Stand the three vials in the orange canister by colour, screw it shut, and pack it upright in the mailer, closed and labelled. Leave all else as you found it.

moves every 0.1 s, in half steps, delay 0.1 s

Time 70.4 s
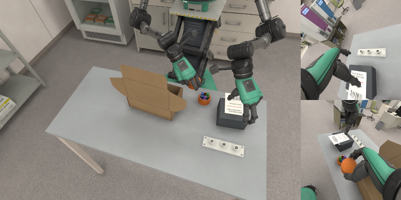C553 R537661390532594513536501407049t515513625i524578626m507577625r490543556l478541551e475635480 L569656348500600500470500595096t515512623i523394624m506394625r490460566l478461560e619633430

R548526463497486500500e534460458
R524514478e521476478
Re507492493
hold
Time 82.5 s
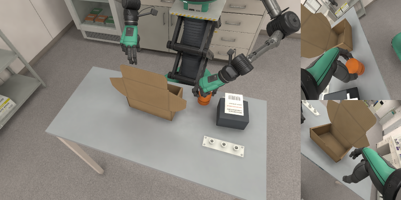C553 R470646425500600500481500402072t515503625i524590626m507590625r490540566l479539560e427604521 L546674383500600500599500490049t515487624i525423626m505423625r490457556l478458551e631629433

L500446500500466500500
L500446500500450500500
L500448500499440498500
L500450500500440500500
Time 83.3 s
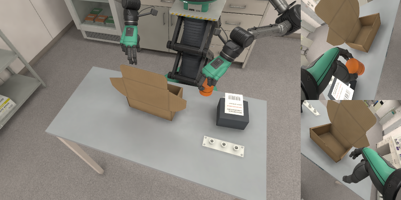C553 R470646425500600500481500402072t515503625i524590626m507590625r490540566l479539560e427604521 L546655383500600500586500552049t515487624i525423626m505423625r490457556l478458551e639624435

hold
hold
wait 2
L500500503
hold
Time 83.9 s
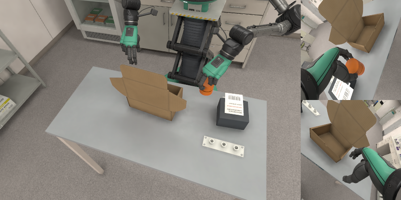C553 R470646424500600500481500402072t515503625i524590626m507590625r490540566l479539560e427604521 L546655383500600500584500554049t515487624i525423626m505423625r490457556l478458551e639624435

hold
hold
R497496500494496482500 L479488515498494504500t504461489i497521495
R497492500488494462500 L456478534496486508500
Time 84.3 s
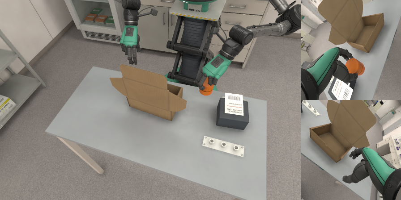C553 R470646424501600500482500402072t515503625i524590626m507590625r490540566l479539560e427604521 L546655383500600500584500554049t515487624i525423626m505423625r490457556l478458551e639624435

R494490502484492450500 L433468551492480513500
R494490502483492448500 L423462558491478514500
R493490500483494448500 L420460560492476516500
R496490501483494448500 L418460561494476516500
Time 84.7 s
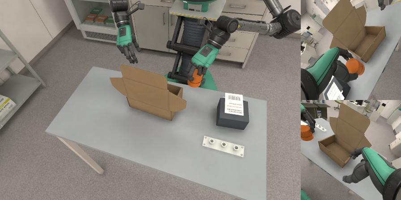C553 R471644424533594490487495401072t515503625i524590626m507590625r490540566l479539560e426603531 L532648393491599495575510565049t515487624i524423625m505423625r490457556l478458551e634628435

R497492500483494448500 L418460561494476516500
R497490500483494448500 L418460561496476518500
R499490498483494448500 L418460561496478518500
R503488498484492450500 L421460562496478518500
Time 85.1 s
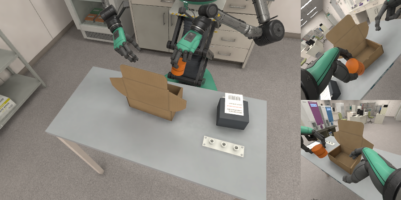C553 R472642424564575482488487402072t515503625i524590626m507590625r490540566l479539560e427603538 L516641405481598490561520576049t515487624i524423625m505423625r490457556l478458551e619637434

R508486497484492450500 L422460559496478518500
R509484496483492448500 L425462557496478518500
R512484496483492448500 L436470548499482516500
R512484496483494453500e533576494 L452476537498486511500
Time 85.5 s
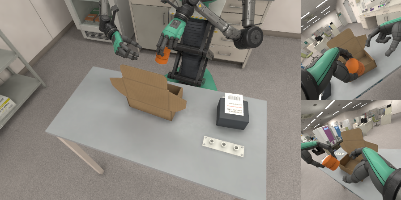C553 R474638423586546479487480403072t515503625i524590626m507590625r490540566l479539560e429611540 L500633417471594483546529584049t515487624i524423625m505423625r490457556l478458551e599642435

R509488499489496468500e528556497 L475488520
L493494507500498503500
hold
L502500499
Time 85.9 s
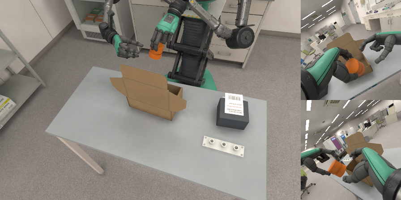C553 R475635422594528479486476404072t515503625i524590626m507590625r490540566l479539560e434621539 L495631420468593482541531586049t515487624i524423625m505423625r490457556l478458551e591642436

hold
R503500500 Lt503461489i497521495m501518495
R519506499499500498500
R538514498498500497500e518532497
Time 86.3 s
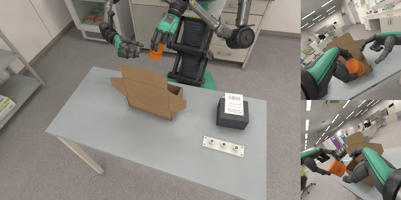C553 R476635422594528479486476404072t515503625i524590626m507590625r490540566l479539560e434621539 L495631420468593482541531586049t515487624i524423625m506423625r490457556l478458551e591642436

R551518495498498497500e526544496
R553518494498498497500e527544493
R551516493e521532492
R549516492e513522491
